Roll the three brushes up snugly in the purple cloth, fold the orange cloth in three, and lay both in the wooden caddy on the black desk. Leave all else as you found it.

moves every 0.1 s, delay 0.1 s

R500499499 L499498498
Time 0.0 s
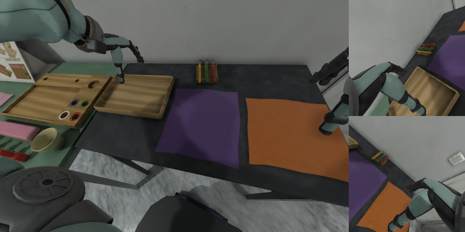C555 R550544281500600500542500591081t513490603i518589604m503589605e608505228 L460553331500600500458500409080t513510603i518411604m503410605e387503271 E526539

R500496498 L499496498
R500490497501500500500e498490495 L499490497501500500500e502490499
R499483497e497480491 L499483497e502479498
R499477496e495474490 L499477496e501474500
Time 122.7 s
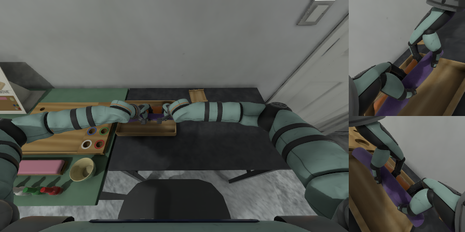C555 R486634339479598497474497596012t513526604i518549605m503552605e576579301 L467634339521598498475504403014t513475605i518449606m503448605e389574284 E500550

R496525496 L496524496
R502521494 L501521494
R502515493e499508496 L502515493
R501509494 L501509494
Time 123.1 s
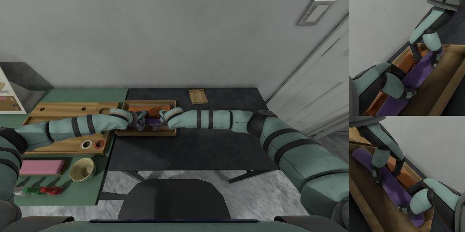C556 R483644337479598497474497596012t513526604i518549605m503552605e570586299 L464644337521598498475503403014t513475605i518449606m503448605e388578280 E500550

R501504496 L500504496
hold
L501500498
R501499499
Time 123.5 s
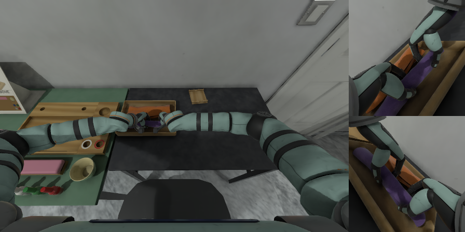C555 R483646336479598498474497596012t513526604i518550605m503552605e570587299 L464646336521598498475504403014t513475605i518449606m503448605e388580279 E500550

hold
hold
hold
Rt500499500i500501501m500501500 Lt500499500i500501500m500499500
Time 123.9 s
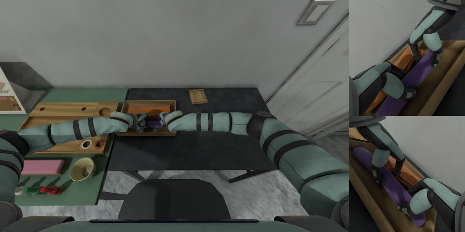C556 R483646336479598498474497596012t513526604i518550605m503552605e570587298 L464646336521598498475503403014t513475605i518449606m503448605e388580279 E500550

Rt500493500i500508501m500507500 Lt500505500i500494500m500493500
Rt500486500i500516501m500515500 Lt500512500i500485500m500486500
Rt500485500i500518500m500516500 Lt500515500i500483500m500484500
Lm500487500
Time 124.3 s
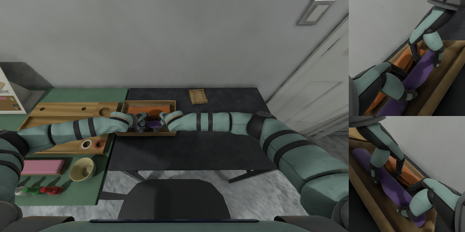C556 R483646336479598498474497596032t513517605i518561606m503561606e570587298 L464646336521598498475503403030t513482605i518440606m503439605e388580279 E500550

Lm500490500
Rm500502500 Lm500496500
Lm500501500
hold
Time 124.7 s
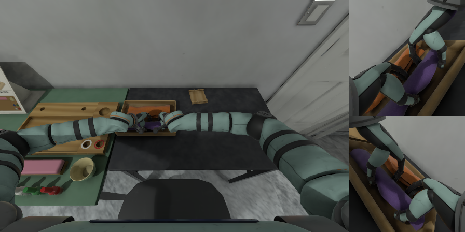C556 R483646336479598498474497596048t513509604i518570606m503569605e570587298 L464647336521598498475503403049t513491605i518431606m503428605e388580279 E500550

hold
R501496499 L501495499
R501490499 L501490499
R501483499 L500483499
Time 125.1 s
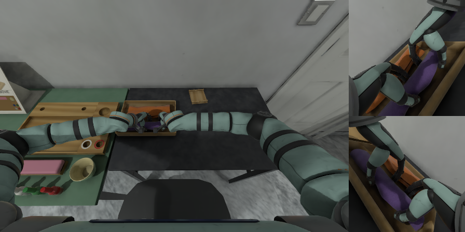C556 R483645336479598498474497596048t513509604i518570606m503569605e570587298 L464645336521598498475503403048t513491605i518431606m503430605e388580279 E500550

R501476498 L500476499
R504472497 L502470497501500501500
R510471495501500498500e510483506 L503466492502499503500e496482505
R518471491503500496500e515482506 L504466487503499506500
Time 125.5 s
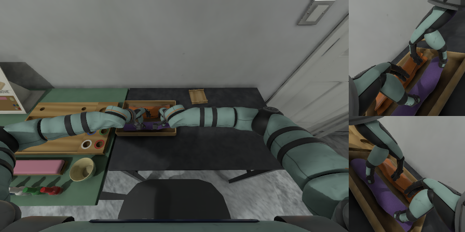C556 R484635335479598498474496596048t513509604i518570606m503569605e572583300 L464635335520598499475504403048t513491605i518431606m503430605e386575279 E500550

R528473486504501493500 L504471483504499508500
R535475483504502491500 L505475482504499509500
R537475482504502491500 L505478484504499509500
R533479484504501492500 L504483487503499507500
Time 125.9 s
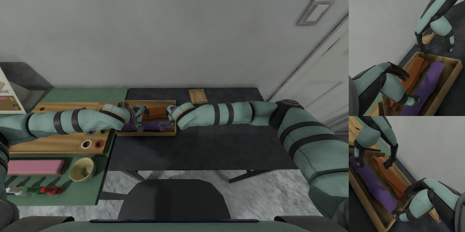C556 R497624330490599505475493597048t513509604i518570606m503569605e581576301 L465622328508600506476507403048t513491605i518431606m503430605e385569281 E500550

R523485488503501493500 L503488491502499504500
R513491493 L502493494501500503500
R505496497500500498500 L500497497
L500498499
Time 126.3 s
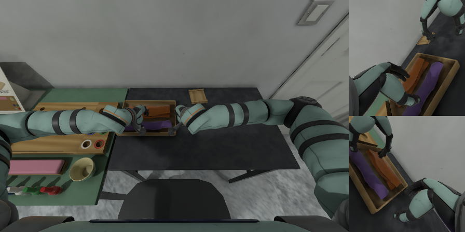C556 R506618326497600508475491597048t513509604i518570606m503569605e588572300 L466619325502600508476509403048t513491605i518431606m503430605e386568284 E500550

hold
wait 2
R501498499
R502498499 L501499499
L502499499
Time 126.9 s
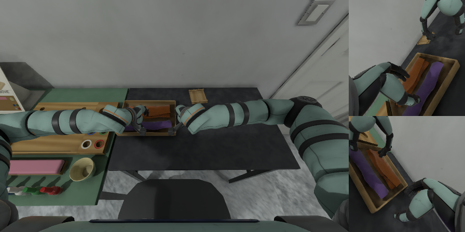C556 R506618326498600508475491596048t513509604i518570606m503569605e588572300 L466618325502600508476508403048t513491605i518431606m503430605e386568284 E500550

hold
hold
hold
hold
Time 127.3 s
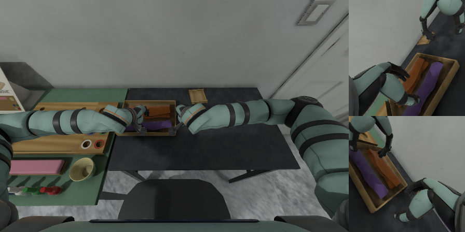C556 R506618326498600508475491596048t513509604i518570606m503569605e588572300 L466619325502600508476508403048t513491605i518431606m503430605e387568284 E500550

hold
hold
hold
hold
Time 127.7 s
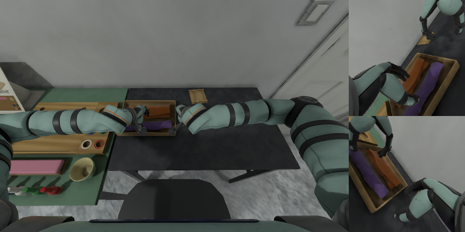C556 R506618326498600508475491596048t513509604i518570606m503569605e588572300 L466619325502600508476508403048t513491605i518431606m503430605e387568284 E500550

hold
hold
hold
hold
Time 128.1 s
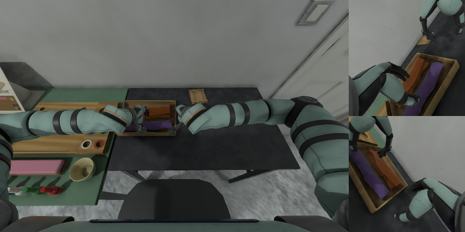C556 R506618326498600508475491596048t513509604i518570606m503569605e588572300 L466619325502600508476508403048t513491605i518431606m503430605e387568284 E500550

done
